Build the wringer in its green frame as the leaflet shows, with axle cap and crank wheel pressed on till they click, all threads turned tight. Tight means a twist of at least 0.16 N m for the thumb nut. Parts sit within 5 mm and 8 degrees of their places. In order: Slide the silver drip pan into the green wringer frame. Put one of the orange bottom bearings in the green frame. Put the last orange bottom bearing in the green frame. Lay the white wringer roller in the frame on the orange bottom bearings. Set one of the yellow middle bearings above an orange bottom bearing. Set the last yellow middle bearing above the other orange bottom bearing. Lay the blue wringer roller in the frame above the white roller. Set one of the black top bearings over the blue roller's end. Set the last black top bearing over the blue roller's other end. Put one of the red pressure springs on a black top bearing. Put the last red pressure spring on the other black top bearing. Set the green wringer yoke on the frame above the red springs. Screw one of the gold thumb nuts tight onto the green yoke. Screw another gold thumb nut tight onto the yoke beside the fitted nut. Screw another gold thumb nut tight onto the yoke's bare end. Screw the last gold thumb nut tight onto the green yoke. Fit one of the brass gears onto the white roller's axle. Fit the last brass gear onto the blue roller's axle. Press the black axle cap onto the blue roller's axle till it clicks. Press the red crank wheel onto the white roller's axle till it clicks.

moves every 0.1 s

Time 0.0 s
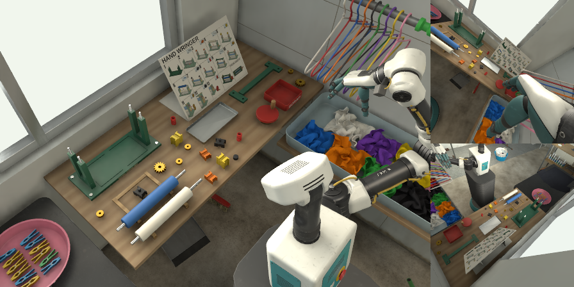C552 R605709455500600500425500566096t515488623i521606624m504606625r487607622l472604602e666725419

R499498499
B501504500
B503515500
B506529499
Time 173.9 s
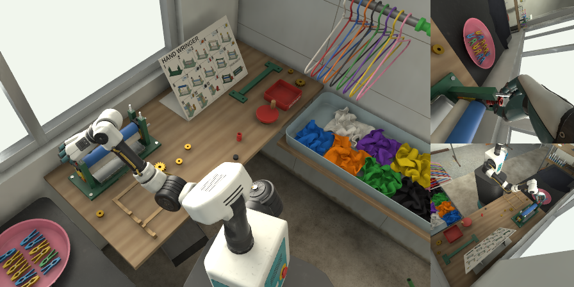C552 R381772450452580536436496424021t522533624i522565627m504574625r487575622l473577609e469779417

hold
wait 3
R500499498t499499500i500497499
R501497498t500499500i500499500
R505491495t500498500i500502500m500502500r500502500l500502500
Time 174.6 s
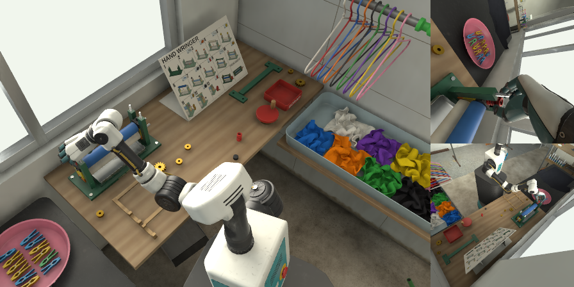C552 R381772450453580536436496424024t521531624i522565627m504574625r487575622l473577609e469779417

R510482492t501497500i500505500m500505500r500505500l500505500
R513475488t499490500i500514499m500508500r500508500l500508500
R514471488500499500500t496490500i500510499m500504500r500503500l500503500
R510471491501499500500t495492500i499505499m500498500r500497500l500497500
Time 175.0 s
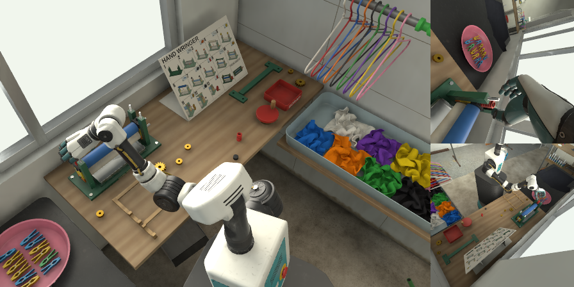C552 R386762446452580536436496423042t519522624i522576626m504581625r487581622l473583609e467778416

R505472495502498501500t496496500i499499499m500493500r500493500l500494500
R500474498500500500500t497498500l500495500
R499475500498501499500
R499483500
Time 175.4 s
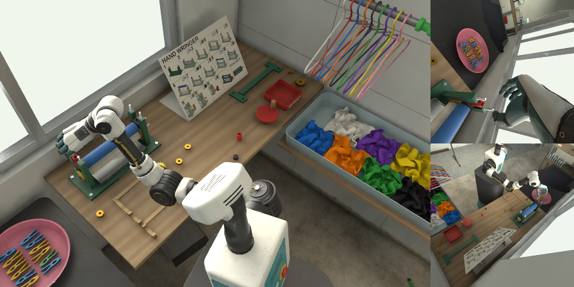C552 R386752446452580535436496423040t515520624i521575625m504574625r487575622l473577609e465771417

hold
hold
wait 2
B500499499
B499493493
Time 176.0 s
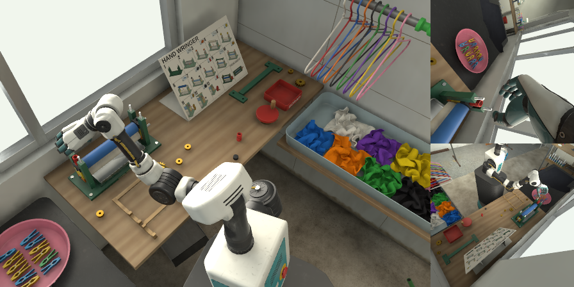C552 R386752446452581535436496423040t515519624i521575625m504574625r487575622l473577609e465769418

B497482481
B494470468
B491460457
B490454451
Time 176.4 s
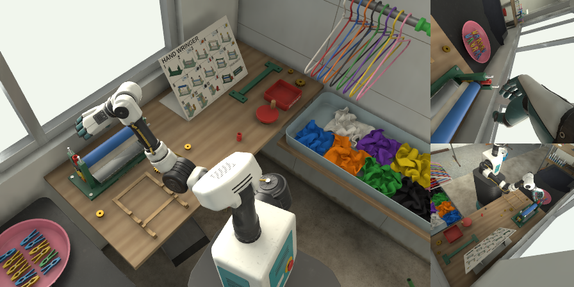C552 R403752468456581540430496429040t515520624i521575625m504574625r487575622l473577609e479769433

B490453449
B490455451
B491462458
B494471469
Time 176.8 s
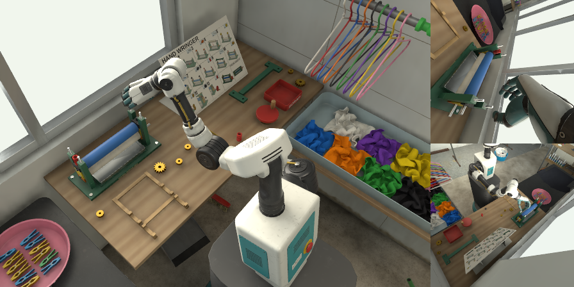C552 R436752501461581545420496440040t515519624i521575625m504574625r487575622l473577609e505769454

B497484482
hold
hold
hold
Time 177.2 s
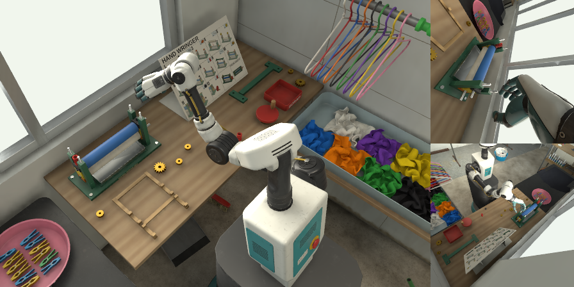C552 R442752506463581546418496442040t515519624i521575625m504574625r487575622l473577609e510769458

hold
hold
hold
hold
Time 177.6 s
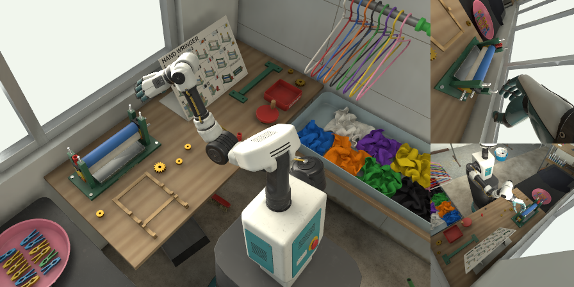C552 R443752507463580546418496442040t515519624i521575625m504574625r487575622l473577609e511769459

hold
R503503501502508503500
R507509504504516506500
R511513505505522508500
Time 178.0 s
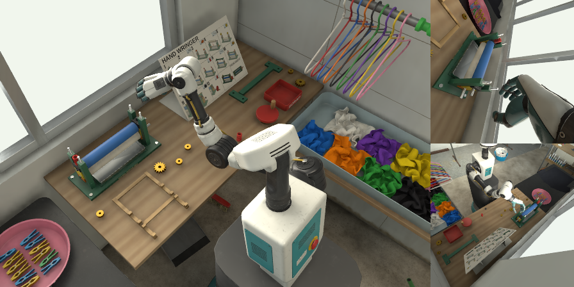C552 R444754508465578552413494451040t515519624i521575625m504574625r487575622l473577609e511774456

R513513505504526508500
R517512504501528507500
R521511503497529505500
R525509502494529503500
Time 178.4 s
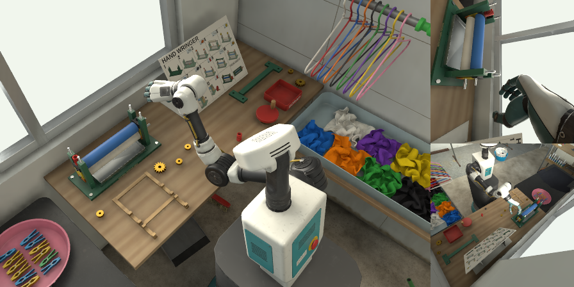C552 R451759511480575563402485487040t515519624i521575625m504574625r487575622l473577609e510785444

R529509500492529502500
R533508498491528500500
R537508496491528498500
R542510494491528495500
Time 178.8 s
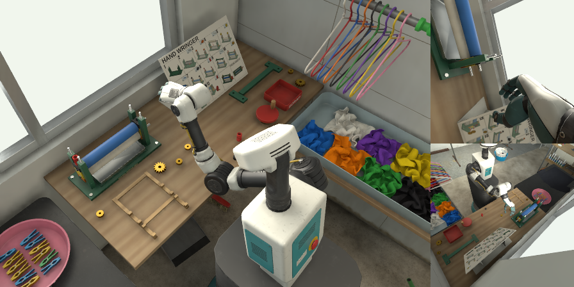C552 R465764511504582557405485528040t515519624i521575625m504574625r487575622l473577609e509788438

R547515493492527494500
R550523494495524497500
R553531497498521501500
R555535498501517503500
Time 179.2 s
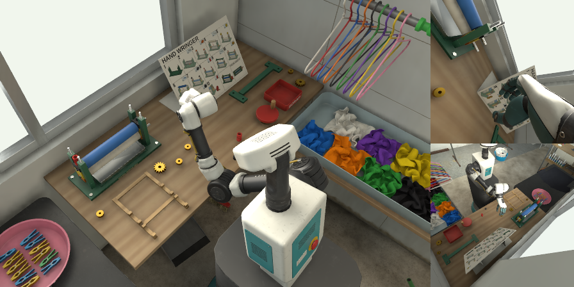C552 R486774509524586545420491560040t515519624i521575625m504574625r487575622l473577609e514796434

R555534499502515503500
R556533498500517501500
R556530497499520499500
R552525494497523495500
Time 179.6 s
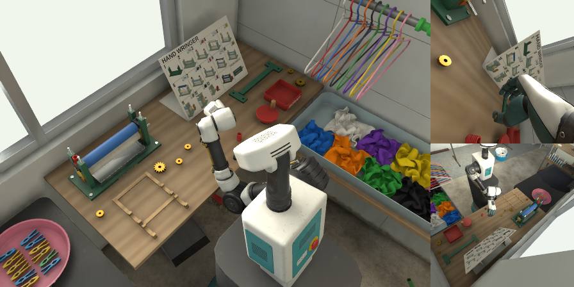C552 R510788508532586539437488577040t515519624i521575625m504574625r487575622l473577609e528811431

R549521492496525492500
R540514491495524490500
R530509492496520490500
R517504494498512494500
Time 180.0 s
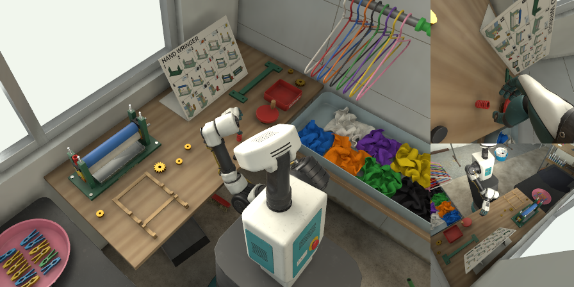C552 R528795505552583521464499593040t515519624i521575625m504574625r487575622l473577609e535815433

hold
hold
hold
hold
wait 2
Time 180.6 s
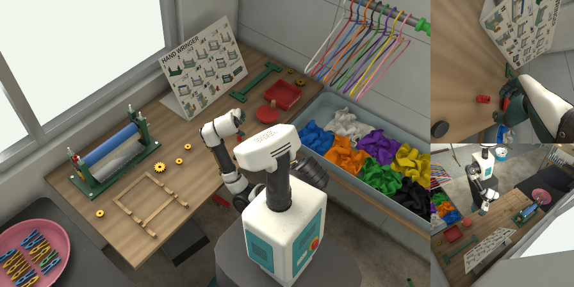C552 R529795504554582518468500595040t515519624i521575625m504574625r487575622l473577609e536816433

R500510499500500499500
R500521500
R500524500
R500517500
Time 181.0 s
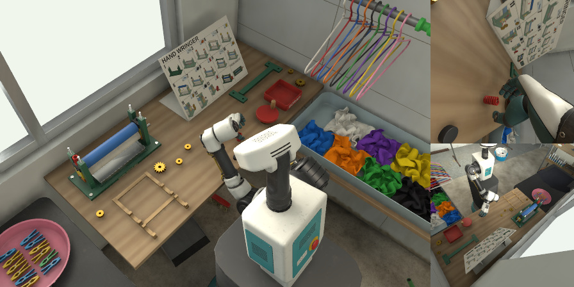C552 R529803505555582518468500595040t515519624i521575625m504574625r487575622l473577609e540819430

R500509499
R500502498500500500500
hold
hold
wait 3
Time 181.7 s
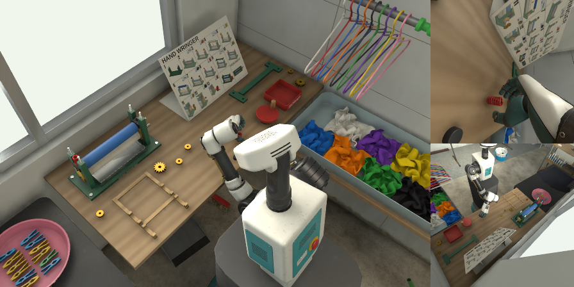C552 R529805505555582518468500595040t515519624i521575625m504574625r487575622l473577609e541820428

Rt505511500i501496501
R500498499i502496501
Rt504510500i502496501
Rt501505500i501496500
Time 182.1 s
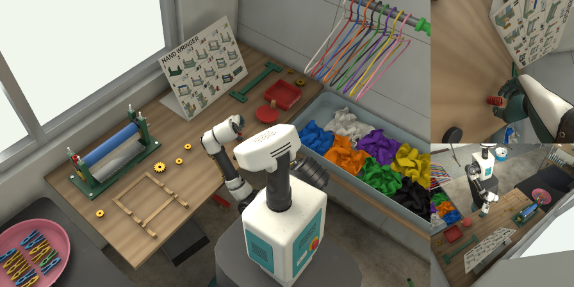C552 R529805505555582518468500595027t520530625i523571626m504574625r487575622l473577609e541820428

Ri500495500
Ri499495500
Ri499495500
Ri499494499
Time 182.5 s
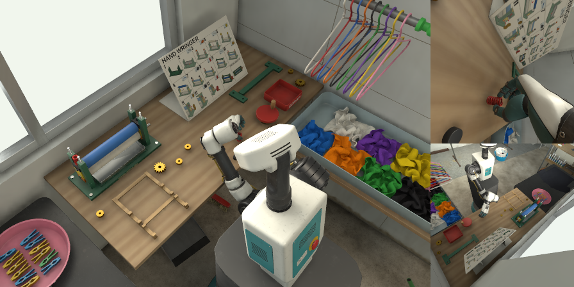C552 R529805505555582518468500595023t520532625i522565627m504574625r487575622l473577609e541820429

Ri499493499
Rt500502500i500492498
Rt501504499i500492498
Rt501506498
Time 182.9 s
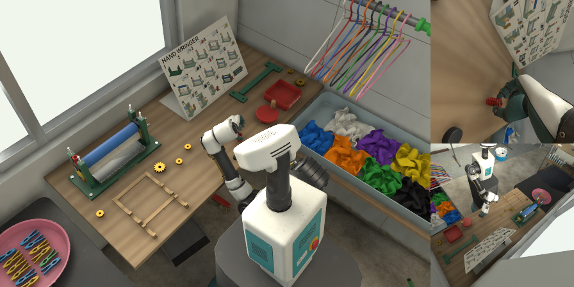C552 R529805505555582518468500595023t520530625i522561626m504574625r487575622l473577609e541820429

hold
R500493499t502508498
R500485499
R500477499
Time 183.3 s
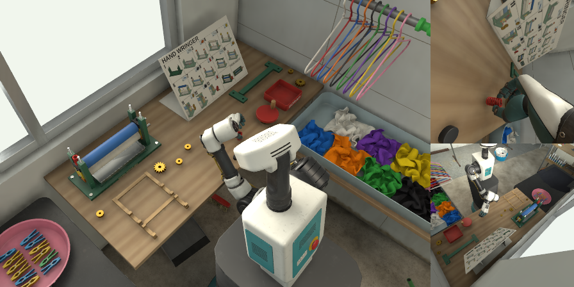C552 R529802505555582518468500595023t521530625i522562626m504574625r487575622l473577609e540819430

R500472499
R500476498
R500486498
hold
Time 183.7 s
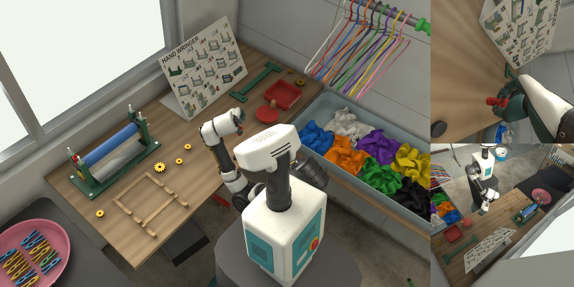C552 R529795505555582518468500595023t521531625i522562626m504574625r487575622l473577609e535815434

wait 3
R500498499
hold
hold
R489496502501493503500
R478494505502485506500
R466491507503478507500
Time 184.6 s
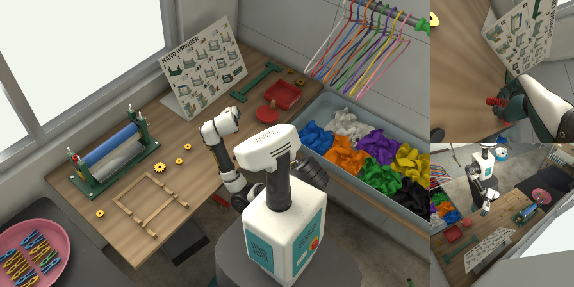C552 R523794507548584526456497590023t521531625i522562626m504574625r487575622l473577609e534815433

R458489507504475507500
R450483506504475505500
R445479504503476503500
R443474503502479500500
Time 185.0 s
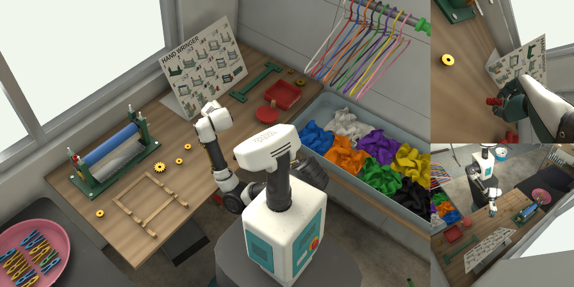C552 R502787510531585543428491569023t521531625i522562626m504574625r487575622l473577609e526810431

R444472502501481498500
R445469501501483496500
R446468501501483496500
R446468501501482496500
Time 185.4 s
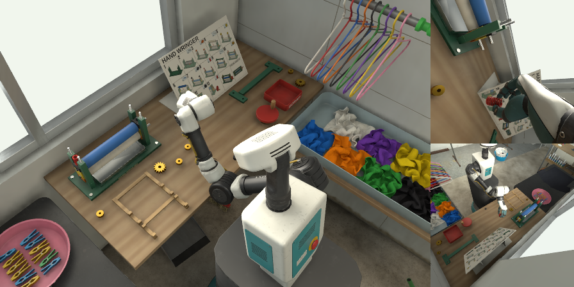C552 R478775511524582551413495549023t521531625i522562626m504574625r487575622l473577609e514797434

R447470501502480497500
R450474501505476499500
R455479500507474501500
R459482499506472502500
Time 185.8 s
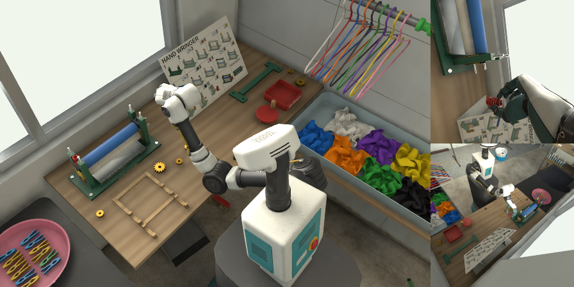C552 R457765512506578562402494517023t521531625i522562626m504574625r487575622l473577609e508786438

R463484497505472501500
R466483495504471499500
R468483493503471497500
R470481491501471496500
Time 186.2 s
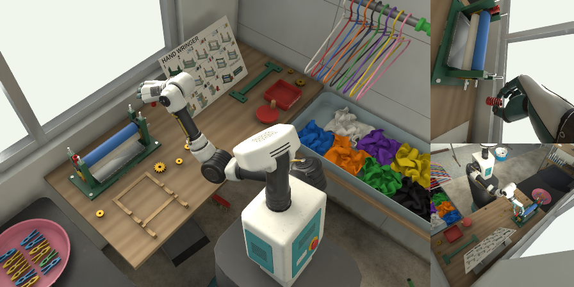C552 R442759510483575563403497477023t521531625i522562626m504574625r487575622l473577609e507778445

R472482490498472496500
R474483489497472496500
R477486488497472497500
R480492487497472497500
